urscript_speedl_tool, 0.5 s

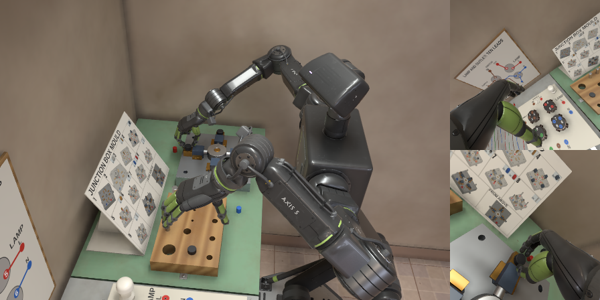R -111 1078 1350, 0 100 0, -100 0 -5, 24, tips 15 28 124, 24 67 125, 6 67 125, -10 41 66, -21 39 60. L -38 702 631, 0 100 0, 100 0 -9, 96, tips 15 12 123, 21 -106 124, 4 -106 125, -13 -107 122, -28 -104 102. Base. Camera 1173, 2 63 77, 100 -3 0

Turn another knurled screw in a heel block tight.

speedl(in_tool([0.000, 0.000, 0.001, 0.00, 0.00, 0.94]), a=5) # right
rq_move(243) # right
set_thumb([0.002, 0.011, -0.002]) # right
set_index([0.000, -0.005, 0.000]) # right
set_middle([0.000, -0.008, -0.001]) # right
set_ring([0.000, 0.000, -0.005]) # right
set_little([0.000, 0.000, 0.000]) # right
speedl(in_tool([-0.001, 0.000, 0.000, 0.00, 0.00, 0.00]), a=5) # left
rq_move(0) # left
set_thumb([0.000, 0.000, 0.000]) # left
set_index([0.000, 0.000, 0.000]) # left
set_middle([0.000, 0.000, 0.000]) # left
set_ring([0.000, 0.000, 0.000]) # left
set_little([0.000, 0.000, 0.000]) # left
set_base([0.000, 0.000, 0.000])
